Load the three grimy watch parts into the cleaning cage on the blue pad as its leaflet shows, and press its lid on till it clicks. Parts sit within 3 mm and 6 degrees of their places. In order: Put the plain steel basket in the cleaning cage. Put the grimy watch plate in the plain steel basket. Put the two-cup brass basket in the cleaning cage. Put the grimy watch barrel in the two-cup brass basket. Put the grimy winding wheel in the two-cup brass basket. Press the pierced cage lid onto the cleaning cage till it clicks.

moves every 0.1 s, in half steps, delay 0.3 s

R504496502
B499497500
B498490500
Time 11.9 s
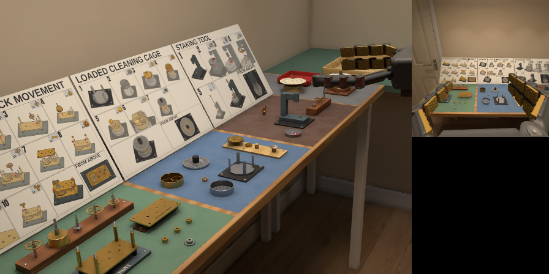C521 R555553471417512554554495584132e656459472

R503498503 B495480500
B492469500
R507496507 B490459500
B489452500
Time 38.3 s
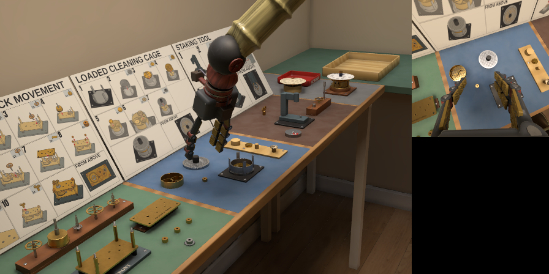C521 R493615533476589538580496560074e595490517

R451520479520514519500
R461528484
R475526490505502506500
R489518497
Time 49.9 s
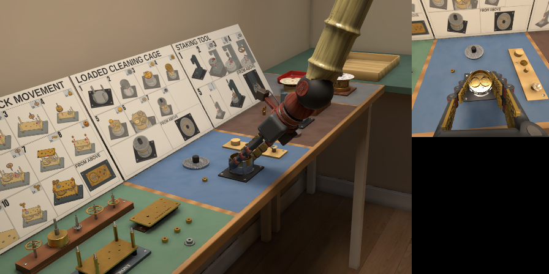C521 R520627541444573539558501581057e608484518

hold
R504498502500500500510
R504498502500500500506
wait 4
R501494499
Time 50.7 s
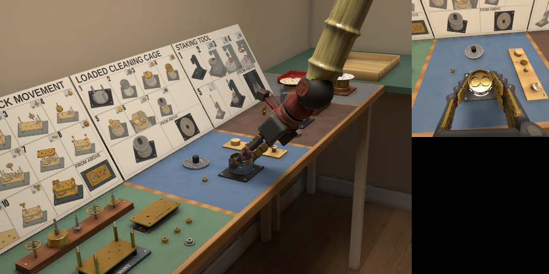C521 R520627541444573539558501581062e608484518

hold
R500496497
hold
R499496499
R500496500
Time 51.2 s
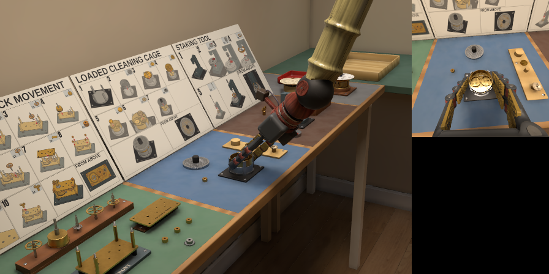C521 R520627541444573539558500581063e608484518

hold
hold
hold
hold
hold
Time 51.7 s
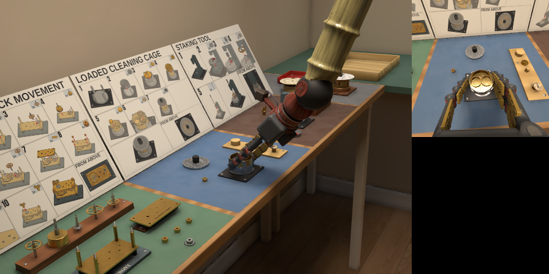C521 R519627540444573539558500581063e608484518

R500496500
hold
hold
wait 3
R501496499
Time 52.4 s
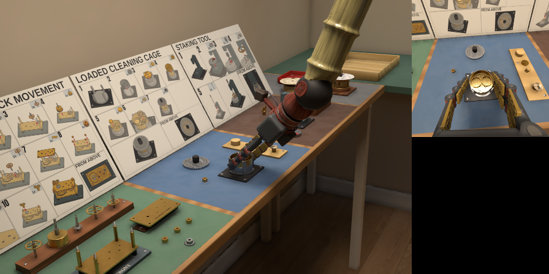C521 R519627540444573539558500581063e608484518

hold
R503496497
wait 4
R504496499499498499500
R506496500499496499500
R506496503499494501500
hold
R504496504500498500500
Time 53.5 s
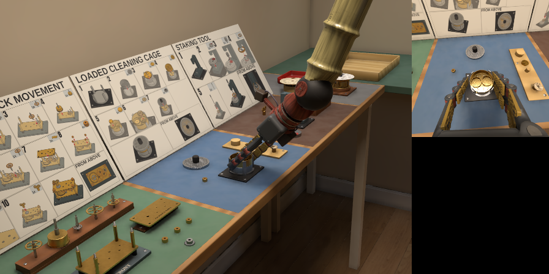C521 R519627540444573539558500582063e608484518

hold
hold
hold
R504496502499500501486
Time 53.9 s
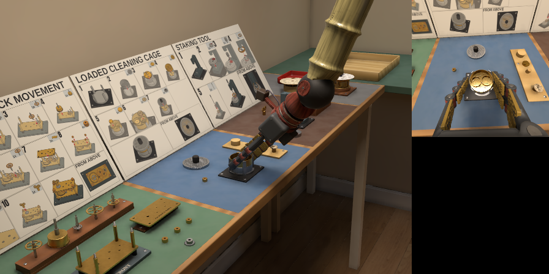C521 R519626540443573537555500583063e609484519

hold
hold
hold
hold
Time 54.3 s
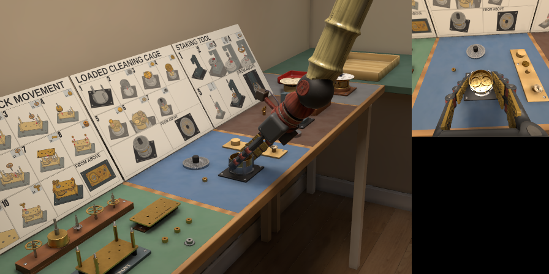C521 R520627540443573537555500583063e609484519

hold
hold
hold
hold
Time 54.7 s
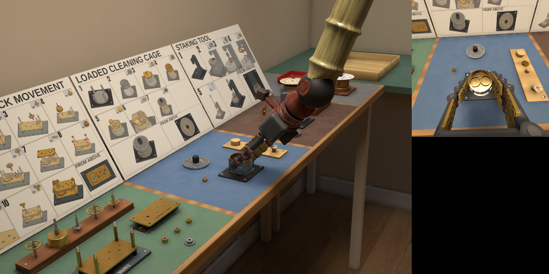C521 R520627541443573537555501583057e609484519

hold
R501498499500500500500
R501498499500502500500
R501498499500504500500
R501498499500506500500
R501498499500506500500
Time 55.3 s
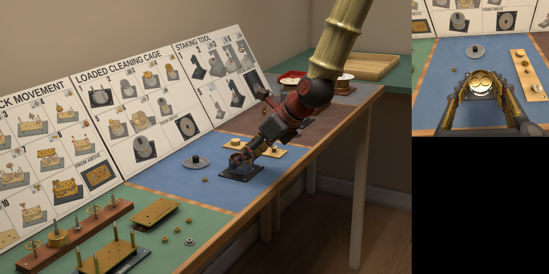C521 R520626541443573538556500583056e609484519

hold
hold
hold
R501498499499500501510
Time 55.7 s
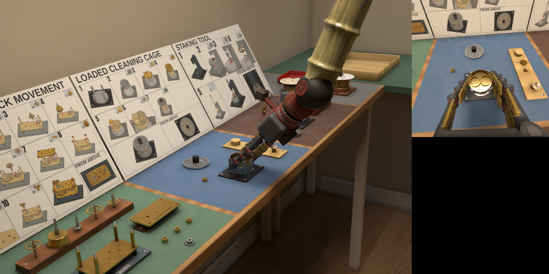C521 R520626541445573540559500581056e608484518

hold
R501498499500500500500
hold
hold
hold
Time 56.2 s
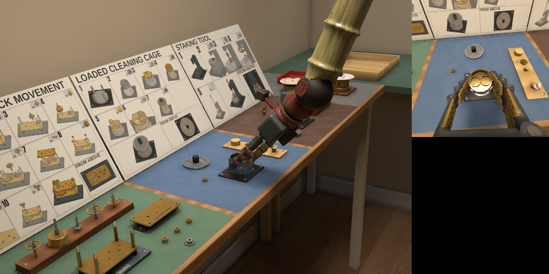C521 R520627541445573540559501581060e608484518

hold
hold
R501496501
hold
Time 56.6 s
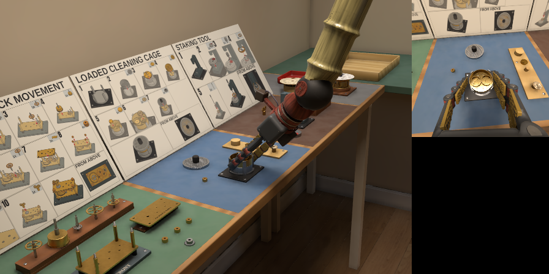C521 R520627540445573540559500581067e608484518

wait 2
R504490502
R504484502
R501476501
R503472500
R504466502
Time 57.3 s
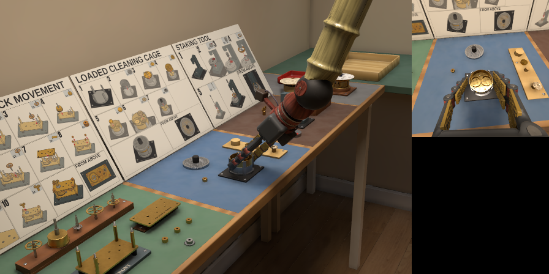C521 R520626540445573540559500581067e608484518

R504462504500500500462
R502458514496504498500
R506462527490508492500
R508476541485514487500
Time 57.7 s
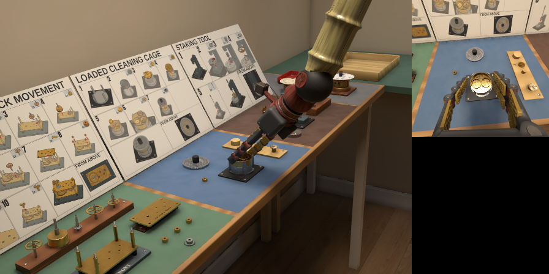C521 R520622540445573540559500581067e611480518

R509490551480518483500
R510500553477520481500
R509500551477520481500
R509498549478518482500
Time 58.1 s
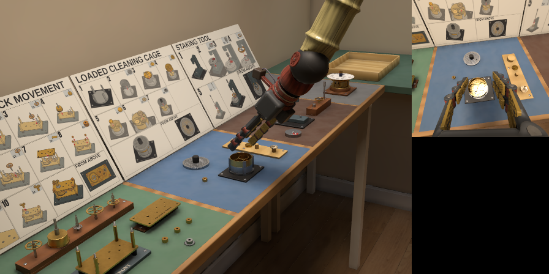C521 R520615545450578538563502578062e613474521

R511498547478518485500
R512498549477518483500
R513498550477520481500
R510498550475520479500
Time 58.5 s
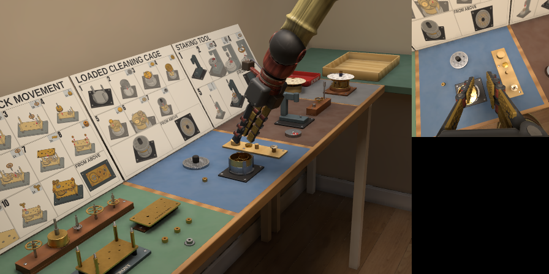C521 R521615555466589531573504568029e611472530

R510500550474520480500
R510500550474520480500
R510502550474522480500
R509510549477518483500
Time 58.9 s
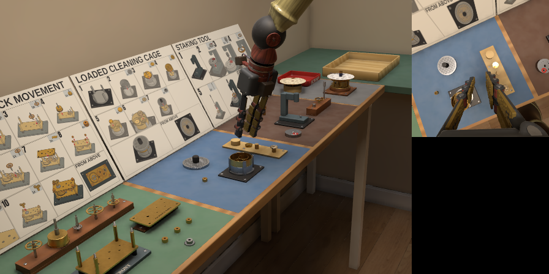C521 R523615565481596520582504557029e609474539

R509524551484514488500
R509532546490508492500
R507530534
R506522519
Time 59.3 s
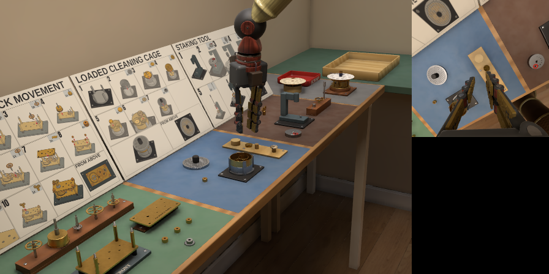C521 R524617575496600504590502544029e605481549

R504512510
R504504504500500500500
hold
hold
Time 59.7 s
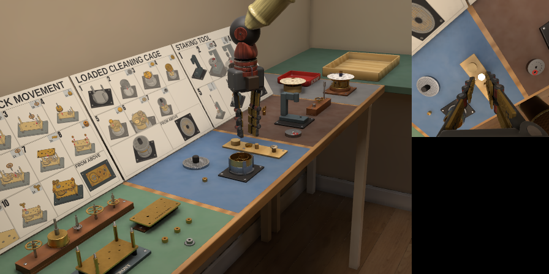C521 R524623582500600500591500541029e602487555

hold
hold
hold
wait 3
R504512502
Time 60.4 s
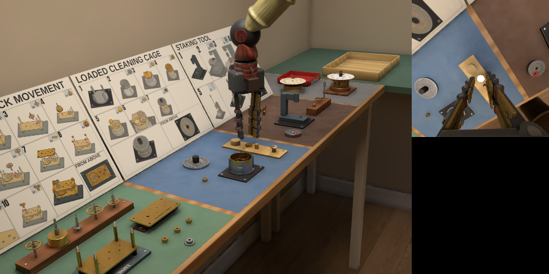C521 R525624583500600500591500541029e602488556

R504526502
R506530500501498499500
R501520501
R503512500
R503506500
R503500500
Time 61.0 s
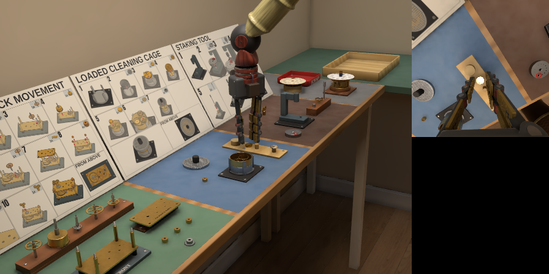C521 R525628583500600500591500541029e600491556

hold
R503498500499500501488
hold
hold
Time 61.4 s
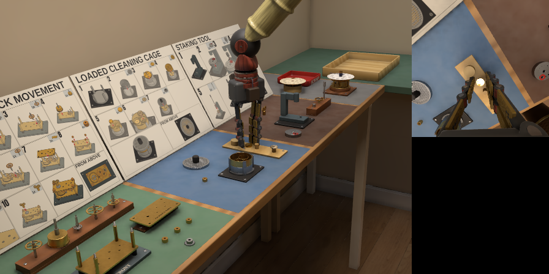C521 R525631583500600500591499542029e600492556

hold
hold
hold
hold
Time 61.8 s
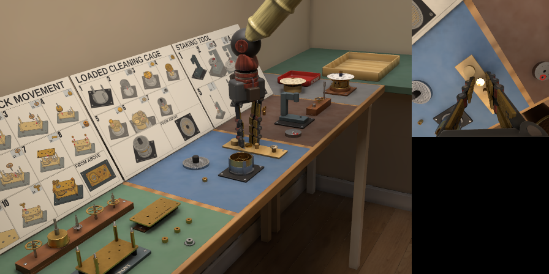C521 R525631583500600500591500542028e600492557

hold
R501496501500500500495
hold
hold
hold
